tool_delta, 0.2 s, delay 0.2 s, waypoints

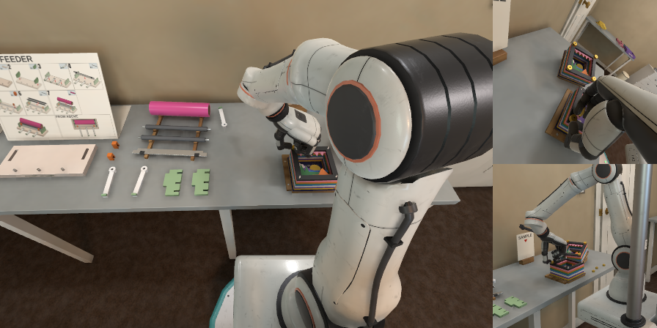R 161 612 498, -1 100 -1, 100 1 1, 6, tips 24 47 154, 25 87 156, 9 62 105, -14 57 93, -30 55 84. Base. Head 0 54. Camera 1473, 0 81 58, 100 0 0

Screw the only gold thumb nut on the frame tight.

R500504498499500408498t500503500i501496500m500500500r500500499l501500499 B500500500
